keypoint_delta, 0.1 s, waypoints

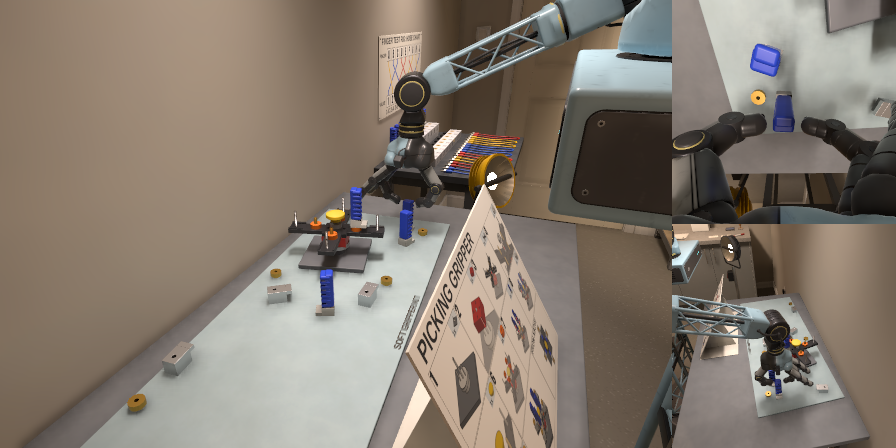R 169 416 987, -1 100 0, -87 -1 49, 39, tips 0 -32 158, 30 124 157, 0 30 160, -30 122 159. Camera 505, -2 43 90, 100 4 0

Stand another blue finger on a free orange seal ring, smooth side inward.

R501515500504499498497499502t500500499i500499501m500500500r500503498
